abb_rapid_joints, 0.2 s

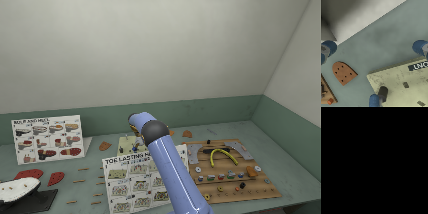R joints -21 55 -4 69 -5 73 -11, 560 134 102, -22 -22 -95, 82 49 -30, 118, tips 0 -67 147, 59 33 146, -58 33 147. Torso joints 584. Base. Camera 28 137 807, 82 -14 -56, -16 -99 0
MoveAbsJ [-21.0,54.8,-3.9,68.8,-5.2,72.8,-11.0], vmax, fine, tool0;
g_MoveTo 118.0;
Set_thumb [0.0,-66.8,146.8];
Set_index [58.6,33.4,146.4];
Set_middle [-57.9,33.2,146.5];
Set_torso [583.8];
Set_base [0.0,0.0,0.0];

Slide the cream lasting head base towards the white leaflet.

MoveAbsJ [-19.5,54.8,-3.9,67.7,-3.8,72.4,-10.1], vmax, fine, tool0;
g_MoveTo 114.4;
Set_thumb [0.0,-63.8,146.8];
Set_index [55.6,32.4,146.4];
Set_middle [-54.9,32.2,146.5];
Set_base [-0.1,0.0,0.0];
